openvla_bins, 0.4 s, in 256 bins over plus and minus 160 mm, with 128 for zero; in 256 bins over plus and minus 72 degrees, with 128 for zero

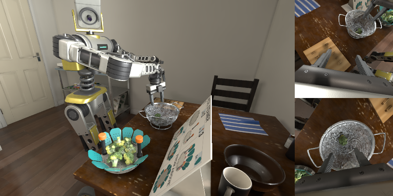R 62 24 847, 12 91 39, 83 -30 46, 63. L 97 -125 1090, 18 94 -30, -96 10 -27, 76. Base. Camera 484, 1 -93 -37

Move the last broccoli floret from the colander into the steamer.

132 126 133 128 127 127 146 128 128 128 128 128 128 176 128 128 128
